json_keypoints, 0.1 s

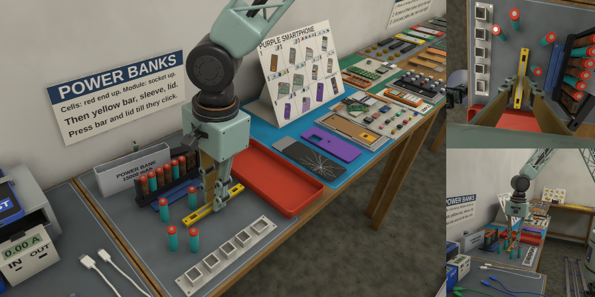R 650 412 34, -1 0 -100, 100 0 -1, 18. Camera 249 767 597, 58 -54 -61, -67 -74 3
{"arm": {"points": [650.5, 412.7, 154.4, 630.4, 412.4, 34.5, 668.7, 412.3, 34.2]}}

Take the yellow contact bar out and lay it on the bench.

{"arm": {"points": [649.6, 411.8, 146.0, 639.5, 412.0, 26.0, 659.7, 412.0, 26.0]}}
